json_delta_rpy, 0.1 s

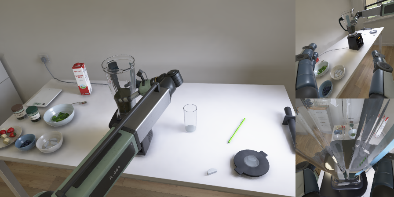R 494 -567 309, 67 66 -34, 71 -71 0, 84, tips 0 -51 145, 12 53 147, -12 48 147. L 591 37 340, -3 -100 -7, -93 5 -37, 126, tips 0 75 145, 12 -74 147, -12 -74 147. Camera -348 -265 881, 74 -36 -57, -51 -85 -12

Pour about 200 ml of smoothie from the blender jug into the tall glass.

{"right": {"position": {"x": 0.0, "y": 0.0, "z": 0.6}, "grip": 0.55}}
